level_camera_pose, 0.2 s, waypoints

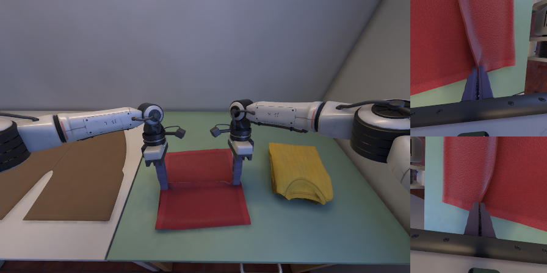R 112 523 296, 0 92 -40, -7 40 91, 3. L -144 522 277, 7 91 -40, 8 -40 -91, 3. Base. Head 3 45. Camera 1360, 0 71 71, 100 0 0
R528631324500592460493540591003 L464631319507591460508460409003 B500500500 E500500

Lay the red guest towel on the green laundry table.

R528633326501591458493542591000 L464633321507591459508459409000
